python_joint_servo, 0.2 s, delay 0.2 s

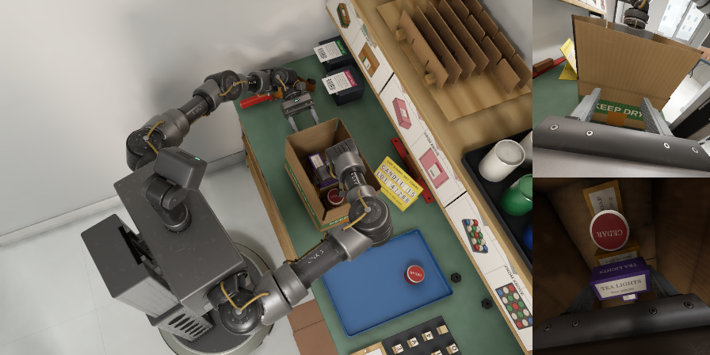R joints 99 4 -111 84 -59 11 -87, 553 4 111, 3 20 -98, -98 19 1, 81. L joints 72 27 -133 36 83 70 -48, 592 183 138, -18 -95 -24, -98 18 0, 70. Torso joints 687. Base. Camera 60 -424 1535, 20 35 -91, 84 -55 -3
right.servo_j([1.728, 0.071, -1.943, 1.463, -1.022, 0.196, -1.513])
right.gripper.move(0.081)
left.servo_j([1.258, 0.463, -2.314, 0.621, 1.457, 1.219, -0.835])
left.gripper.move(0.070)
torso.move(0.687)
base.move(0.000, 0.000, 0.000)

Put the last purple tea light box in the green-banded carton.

right.servo_j([1.684, 0.073, -1.960, 1.455, -0.991, 0.156, -1.528])
right.gripper.move(0.097)
left.servo_j([1.257, 0.464, -2.311, 0.622, 1.454, 1.222, -0.837])
